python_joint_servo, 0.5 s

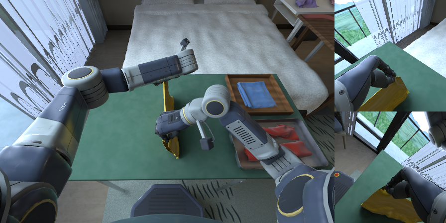R joints 42 39 -78 118 66 -84 -27, 292 2 961, 0 7 -100, 0 100 7, 0, tips 13 42 124, 23 44 123, 4 51 125, -10 43 56, -22 42 51. L joints -3 76 -86 59 38 -100 141, 588 21 961, 35 -11 -93, -29 -96 1, 0, tips 14 -39 125, 25 -47 125, 6 -49 125, -10 -43 56, -22 -42 51. Torso joints 609. Base. Head 0 57. Camera 72 -1 1461, 56 0 -83, 0 -100 0
right.servo_j([0.737, 0.675, -1.355, 2.061, 1.148, -1.462, -0.479])
right.gripper.move(0.000)
right.move_thumb(0.013, 0.042, 0.124)
right.move_index(0.023, 0.044, 0.123)
right.move_middle(0.004, 0.051, 0.125)
right.move_ring(-0.010, 0.043, 0.056)
right.move_little(-0.022, 0.042, 0.051)
left.servo_j([-0.054, 1.322, -1.507, 1.036, 0.655, -1.749, 2.455])
left.gripper.move(0.000)
left.move_thumb(0.014, -0.039, 0.125)
left.move_index(0.025, -0.047, 0.125)
left.move_middle(0.006, -0.049, 0.125)
left.move_ring(-0.010, -0.043, 0.056)
left.move_little(-0.022, -0.042, 0.051)
torso.move(0.609)
base.move(0.000, 0.000, 0.000)
head.move(-0.001, 0.999)

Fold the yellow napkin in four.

right.servo_j([0.542, 0.683, -1.378, 1.985, 1.022, -1.369, -0.368])
right.move_thumb(0.018, 0.062, 0.116)
right.move_index(0.021, 0.038, 0.121)
right.move_middle(0.005, 0.041, 0.120)
right.move_ring(-0.011, 0.043, 0.056)
left.servo_j([0.092, 1.284, -1.556, 1.148, 0.643, -1.723, 2.462])
left.move_thumb(0.017, -0.061, 0.116)
left.move_index(0.021, -0.038, 0.121)
left.move_middle(0.005, -0.040, 0.120)
left.move_ring(-0.010, -0.044, 0.055)
left.move_little(-0.021, -0.041, 0.051)
